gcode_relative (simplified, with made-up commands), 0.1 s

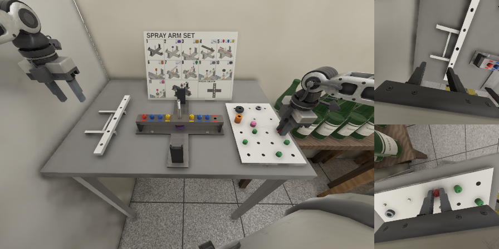R 324 -488 15, 0 0 -100, -94 35 0, 16. L 599 195 148, 0 0 -100, -35 -94 0, 52. Base. Head -20 46. Camera 115 -27 418, 65 -24 -72, -34 -94 0

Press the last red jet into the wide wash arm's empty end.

T1 G91 G1 X0.0 Y0.0 Z0.0 A0.0 B0.0 C0.0 S0.0
